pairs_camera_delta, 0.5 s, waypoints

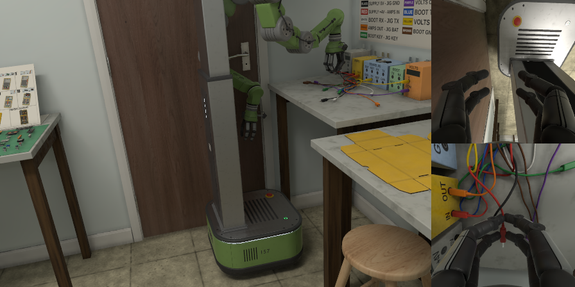R 602 -367 1932, 11 93 35, -93 22 -29, 0, tips 18 -2 146, 18 7 147, -18 10 146, -18 -11 146. L 169 -38 2078, -14 94 30, 19 32 -93, 50, tips 18 33 146, 18 -33 146, -18 -33 146, -18 33 146. Base. Camera 1305, -10 -93 -35

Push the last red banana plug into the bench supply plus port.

R: position x=+2 y=-34 z=+22 rotation rx=+5.6 ry=+50.2 rz=+18.9 thumb thumb_x=+0 thumb_y=+27 thumb_z=-18 index index_x=+0 index_y=-41 index_z=-30 middle middle_x=+0 middle_y=-38 middle_z=-26 ring ring_x=+0 ring_y=+39 ring_z=-26 | L: position x=+0 y=+0 z=-1 rotation rx=+0.1 ry=+0.1 rz=-0.3 grip=+1 thumb thumb_x=+0 thumb_y=+0 thumb_z=+0 index index_x=+0 index_y=+0 index_z=+1 middle middle_x=+0 middle_y=+0 middle_z=+1 ring ring_x=+0 ring_y=+0 ring_z=+1 | base forward=+0 left=+0 turn_left=+0.0
